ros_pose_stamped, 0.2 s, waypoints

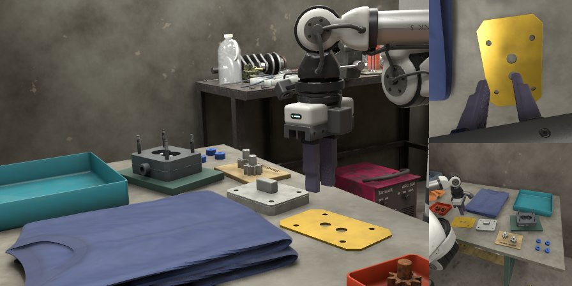R 499 264 81, 1 1 -100, -76 -65 -1, 29. Base. Camera 696 1056 328, -5 -97 -22, -100 6 -6
pose: {position: {x: 0.4987, y: 0.2640, z: 0.0813}, orientation: {x: -0.908, y: 0.419, z: -0.002, w: 0.007}}
gripper: {position: 0.0289}
base: {forward: 0.0000, left: 0.0000, turn_left: 0.000}

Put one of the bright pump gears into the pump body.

pose: {position: {x: 0.5100, y: 0.2099, z: 0.0813}, orientation: {x: -0.908, y: 0.419, z: -0.003, w: 0.005}}
base: {forward: -0.0001, left: 0.0002, turn_left: 0.000}
